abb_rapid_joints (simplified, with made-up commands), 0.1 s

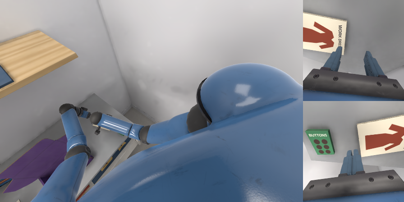R joints -39 23 76 -14 -98 86, 502 53 901, 16 -19 -97, 76 65 0, 4. L joints 1 33 59 11 -83 -52, 663 186 901, 16 -19 -97, 77 64 0, 58. Torso joints 763. Base. Head -34 57. Camera 89 -38 1675, 45 -30 -84, -56 -83 0
T_ROB_R: MoveAbsJ [-38.7,23.0,75.5,-14.2,-98.0,86.2], v10, fine, tool0;
T_ROB_R: g_MoveTo 4.2;
T_ROB_L: MoveAbsJ [1.3,33.0,59.1,11.3,-83.2,-51.7], v10, fine, tool0;
T_ROB_L: g_MoveTo 58.1;
Set_torso [762.9];
Set_base [0.0,0.0,0.0];
Set_head [-34.3,57.3];

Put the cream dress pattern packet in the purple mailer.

T_ROB_R: MoveAbsJ [-38.7,23.1,75.5,-14.3,-98.0,86.2], v10, fine, tool0;
T_ROB_R: g_MoveTo 1.3;
T_ROB_L: MoveAbsJ [1.4,33.0,59.1,11.4,-83.3,-51.8], v10, fine, tool0;
T_ROB_L: g_MoveTo 56.1;
Set_base [0.0,-0.1,0.0];
